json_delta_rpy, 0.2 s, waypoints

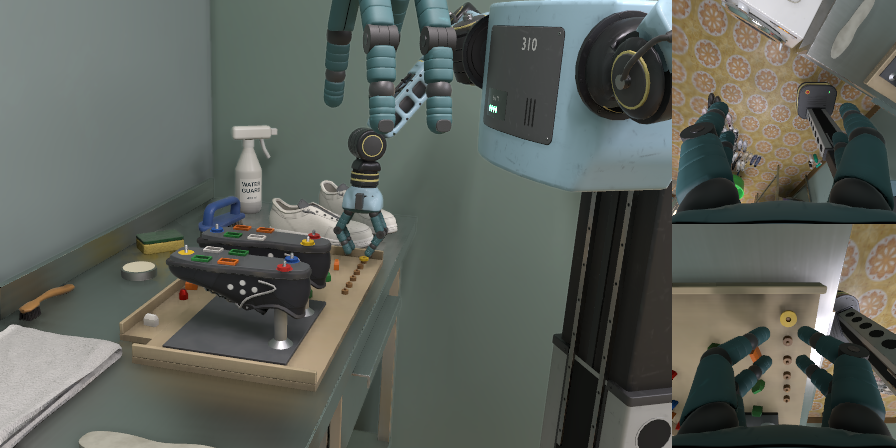R 191 -477 954, 4 8 -100, -89 45 0, 28, tips 19 -22 131, 19 22 131, -19 22 131, -19 -22 131. L 430 387 1361, 0 0 -100, 0 -100 0, 112, tips 19 66 131, 19 -66 131, -19 -66 131, -19 66 131. Base. Camera 574 853 1413, -23 -93 -28, -97 23 3

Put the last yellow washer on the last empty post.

{"right": {"position": {"x": -6.7, "y": -3.5, "z": -5.1}, "rotation": {"roll": -0.1, "pitch": 0.1, "yaw": -0.1}, "grip": 0.26, "thumb": {"thumb_x": 0.0, "thumb_y": 0.4, "thumb_z": 0.2}, "index": {"index_x": 0.0, "index_y": -0.2, "index_z": 0.1}, "middle": {"middle_x": 0.0, "middle_y": -1.0, "middle_z": -0.7}, "ring": {"ring_x": 0.0, "ring_y": 0.2, "ring_z": 0.0}}, "left": {"position": {"x": 0.3, "y": 0.4, "z": -0.1}, "rotation": {"roll": 0.0, "pitch": -0.1, "yaw": 0.0}}, "base": {"forward": -0.1, "left": -0.1, "turn_left": 0.0}}
